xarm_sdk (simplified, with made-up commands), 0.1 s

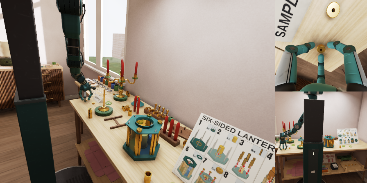R 255 394 17, 0 0 -100, -99 -15 0, 40, tips 0 -28 152, 25 14 153, -24 14 152. Base. Camera -101 -814 544, 58 75 -33, 81 -58 9
arm.set_servo_cartesian([254.8, 393.9, 17.4, 180.0, -0.1, -81.6])
arm.set_gripper_position(230)
arm.move_thumb(0.0, -28.2, 152.2)
arm.move_index(24.8, 14.3, 152.7)
arm.move_middle(-24.3, 14.1, 152.5)
base.move(0.0, 0.0, 0.0)

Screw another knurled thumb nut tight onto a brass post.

arm.set_servo_cartesian([254.9, 393.9, 17.4, 179.9, -0.1, -81.6])
arm.set_gripper_position(123)
arm.move_thumb(0.0, -17.2, 152.2)
arm.move_index(14.8, 8.3, 152.7)
arm.move_middle(-14.3, 8.1, 152.5)
